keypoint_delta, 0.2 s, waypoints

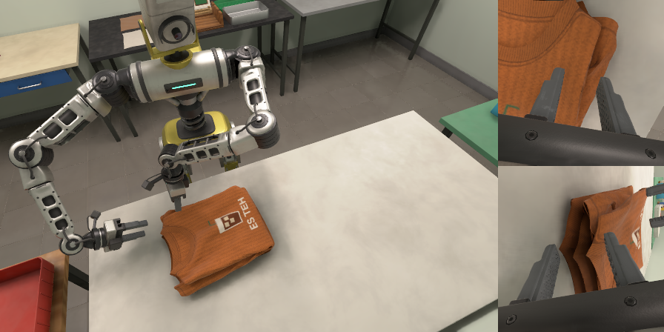R -409 844 413, 75 47 45, 41 -88 25, 49. L -286 789 480, -13 97 -20, -44 12 89, 36. Base. Camera 912, -3 78 63, 100 4 0

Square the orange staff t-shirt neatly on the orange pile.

R500500500 L490504500502501493503499494 B500500500
